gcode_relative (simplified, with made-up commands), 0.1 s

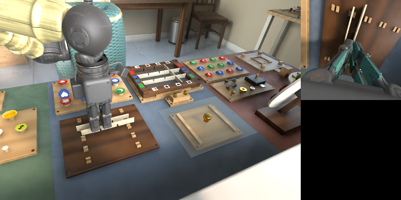R 686 -105 32, 0 0 -100, 100 0 0, 6. Camera 1049 -156 381, -70 37 -61, 41 91 7

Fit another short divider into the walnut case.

G91 G1 X-0.1 Y-0.6 Z-1.1 A0.0 B0.0 C0.0 S8.0
